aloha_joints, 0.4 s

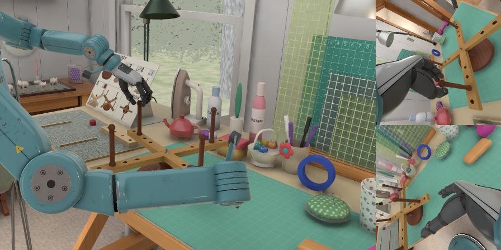R joints 36 23 0 59 74 -82 37, 541 -233 171, -17 96 -22, 77 -1 -64, 96, tips 15 -12 123, 21 106 124, 4 106 125. L joints 47 66 -57 114 50 -43 -1, 504 284 218, 35 16 -92, -68 72 -13, 28, tips 15 -24 125, 24 -66 126, 6 -68 126. Torso joints 420. Base. Camera 199 -949 573, 35 88 -32, 94 -35 5
[0.829, 1.155, -0.989, 1.983, 0.873, -0.744, -0.013, 0.29, 0.015, -0.024, 0.125, 0.024, -0.066, 0.126, 0.006, -0.068, 0.126, 0.622, 0.401, -0.003, 1.028, 1.293, -1.437, 0.638, 1.00, 0.015, -0.012, 0.123, 0.021, 0.106, 0.124, 0.004, 0.106, 0.125, 0.420, 0.000, 0.000, 0.000]

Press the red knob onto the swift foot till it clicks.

[0.865, 1.178, -0.974, 2.003, 0.945, -0.778, -0.035, 0.35, 0.015, -0.022, 0.125, 0.024, -0.070, 0.126, 0.006, -0.071, 0.126, 0.622, 0.401, -0.003, 1.028, 1.293, -1.437, 0.638, 1.00, 0.015, -0.012, 0.123, 0.021, 0.106, 0.124, 0.004, 0.106, 0.125, 0.420, 0.000, 0.000, 0.000]
